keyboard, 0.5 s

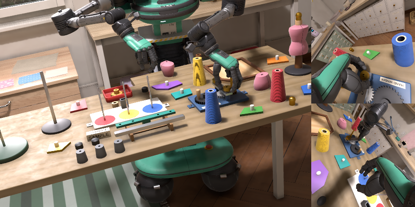R -111 531 1481, 0 100 0, 78 1 -63, 30, tips 15 24 125, 24 69 125, 6 69 126, -10 40 66, -22 39 60. L 169 606 1362, -2 100 -1, -85 -1 53, 32, tips 15 -23 124, 24 -70 125, 6 -71 126, -10 -40 66, -22 -40 59. Camera 671, -6 42 91, 99 14 0

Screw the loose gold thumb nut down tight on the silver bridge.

L> a1 f1 q18
